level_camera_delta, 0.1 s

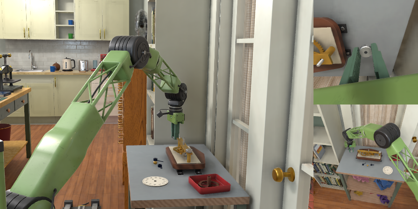R 98 465 1747, 0 100 0, -34 0 94, 25. Base. Camera 526, 0 16 99, 100 -1 0

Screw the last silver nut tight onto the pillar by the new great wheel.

R501484494500481500486 B500500500
